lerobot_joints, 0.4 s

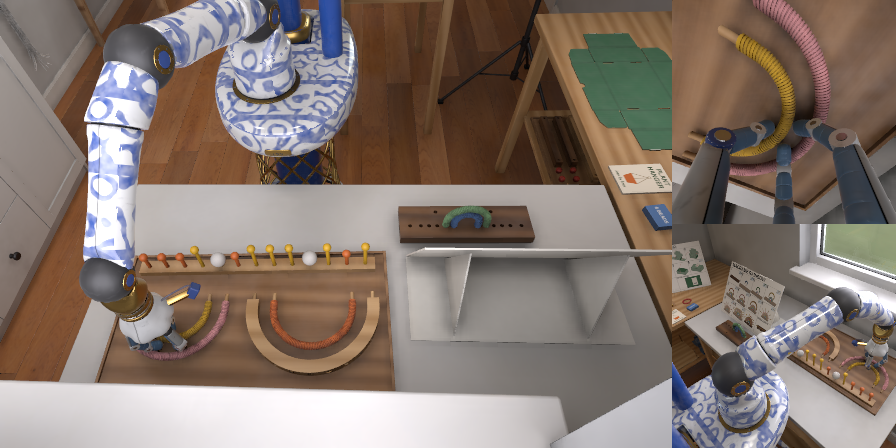R joints 19 67 9 65 -12 50 -10, 625 -147 25, -2 0 -100, 100 4 -2, 25, tips 0 -21 147, 18 10 147, -18 10 147. Torso joints 566. Base. Camera 939 229 836, -59 -6 -81, -4 100 -4
{"j1.pos": 19.4, "j2.pos": 67.1, "j3.pos": 9.5, "j4.pos": 65.1, "j5.pos": -12.2, "j6.pos": 49.8, "j7.pos": -9.8, "grip.pos": 18, "thumb_x.pos": 0.0, "thumb_y.pos": -21.0, "thumb_z.pos": 146.6, "index_x.pos": 17.6, "index_y.pos": 10.4, "index_z.pos": 146.9, "middle_x.pos": -18.1, "middle_y.pos": 10.3, "middle_z.pos": 146.8, "t1.pos": 565.5, "forward.pos": 0.0, "left.pos": 0.0, "turn_left.pos": 0.0}

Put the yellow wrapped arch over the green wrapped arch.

{"j1.pos": 19.3, "j2.pos": 68.0, "j3.pos": 9.4, "j4.pos": 64.6, "j5.pos": -12.2, "j6.pos": 49.5, "j7.pos": -9.8, "grip.pos": 18, "thumb_x.pos": 0.0, "thumb_y.pos": -21.1, "thumb_z.pos": 146.6, "index_x.pos": 17.0, "index_y.pos": 9.9, "index_z.pos": 146.9, "middle_x.pos": -18.0, "middle_y.pos": 9.9, "middle_z.pos": 147.1, "t1.pos": 565.5, "forward.pos": 0.1, "left.pos": -0.1, "turn_left.pos": 0.0}
